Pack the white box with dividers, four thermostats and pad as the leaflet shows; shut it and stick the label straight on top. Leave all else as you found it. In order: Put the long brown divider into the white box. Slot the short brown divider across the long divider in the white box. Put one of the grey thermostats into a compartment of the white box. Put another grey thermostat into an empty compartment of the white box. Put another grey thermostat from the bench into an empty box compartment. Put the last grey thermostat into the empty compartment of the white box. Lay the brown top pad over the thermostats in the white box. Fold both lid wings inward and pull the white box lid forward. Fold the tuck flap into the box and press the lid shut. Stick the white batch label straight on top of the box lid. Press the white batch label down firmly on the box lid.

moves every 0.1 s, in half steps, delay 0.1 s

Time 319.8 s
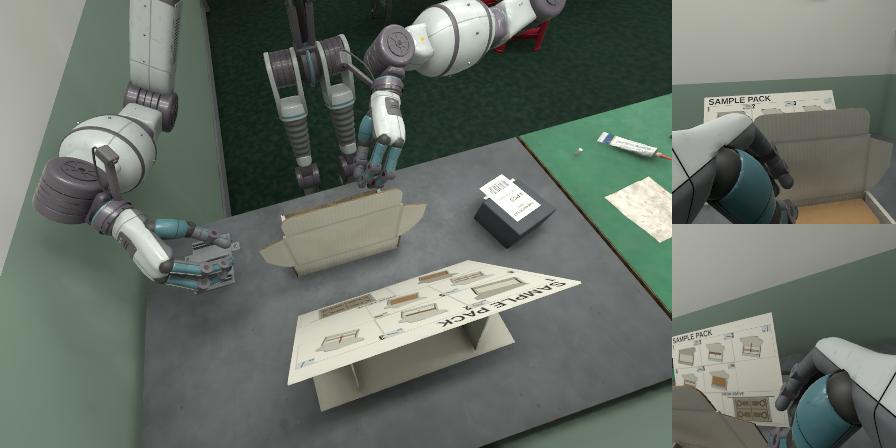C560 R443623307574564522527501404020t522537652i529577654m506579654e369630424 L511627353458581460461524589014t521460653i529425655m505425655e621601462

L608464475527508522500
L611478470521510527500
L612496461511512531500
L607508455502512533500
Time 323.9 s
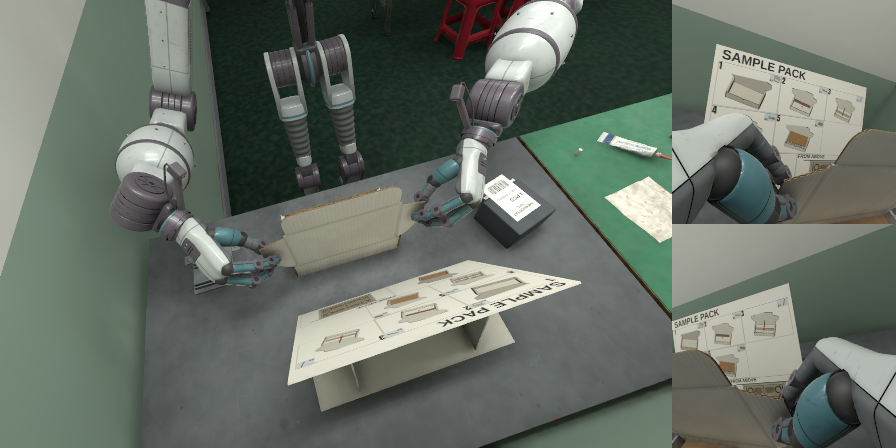C560 R461638311575563521527500404001t521546653i529567655m506567655e379637429 L538637335426564480473499596001t521455654i530433655m506434655e632585467

Rt501510497i500494498m500498499 Lt501494498i499505498m500500499
Rt501512496i500492497m500497498 Lt501490496i500508497m500502497
Rm500496498 Lt501489497i500508497m500503498
Lt501489497m500504498
hold
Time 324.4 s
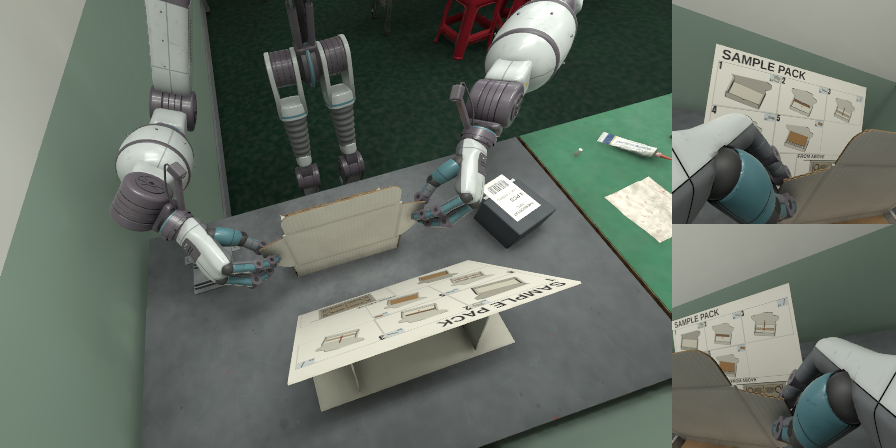C560 R461638311575563521527500404000t521548653i530566654m506567654e379637429 L537637335426564480473499596000t522453653i530435654m506434654e632585467

hold
R498500501500504500500 L498500501500496500500
R498500504500510500500 L497500505500490500500
R499500508501522502500 L495500510500480500500
R498498513501530502500 L495500512500470500500
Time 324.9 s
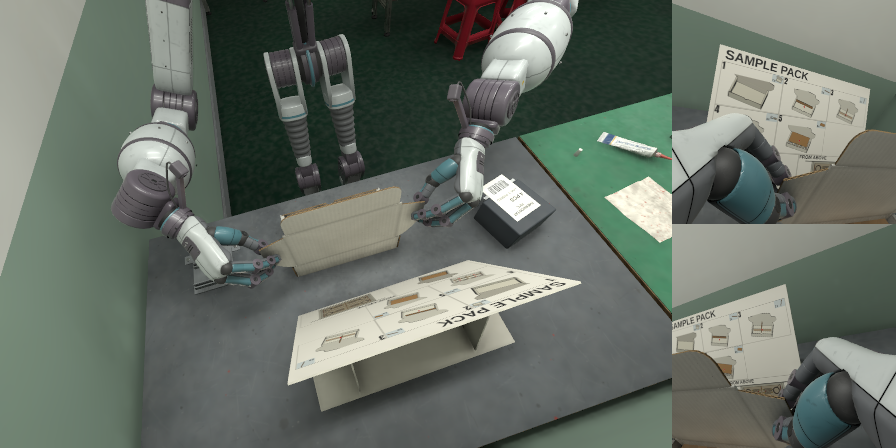C560 R461639311576564516520501402000t521548653i530566654m506567654e380638433 L537638335428564475467499594000t521453653i530435654m506434654e630590470

R499498517500538500500 L493500514500462500500
R499498517500540500500e557530572 L492500515500458500500
R500500516500540500500 L491500513500458500500
R502498514498540501500 L491500513499458498500
